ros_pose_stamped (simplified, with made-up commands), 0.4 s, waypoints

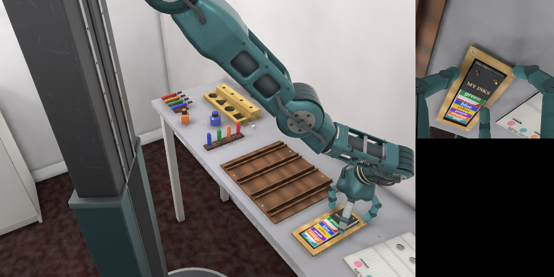R 478 28 23, -7 -4 -100, 49 -87 0, 88, tips 0 -50 153, 48 28 153, -44 25 153. Base. Camera 151 -603 752, -5 81 -58, 100 2 -5
pose: {position: {x: 0.4785, y: 0.0278, z: 0.0230}, orientation: {x: 0.967, y: 0.252, z: -0.038, w: 0.010}}
gripper: {position: 0.0877}
thumb: {thumb_x: 0.0000, thumb_y: -0.0502, thumb_z: 0.1528}
index: {index_x: 0.0481, index_y: 0.0278, index_z: 0.1525}
middle: {middle_x: -0.0439, middle_y: 0.0253, middle_z: 0.1526}
base: {forward: 0.0000, left: 0.0000, turn_left: 0.000}

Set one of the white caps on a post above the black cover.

pose: {position: {x: 0.4835, y: 0.0417, z: 0.0437}, orientation: {x: 0.985, y: 0.173, z: 0.014, w: 0.009}}
gripper: {position: 0.0612}
thumb: {thumb_x: 0.0000, thumb_y: -0.0351, thumb_z: 0.1528}
index: {index_x: 0.0363, index_y: 0.0207, index_z: 0.1525}
middle: {middle_x: -0.0320, middle_y: 0.0182, middle_z: 0.1526}
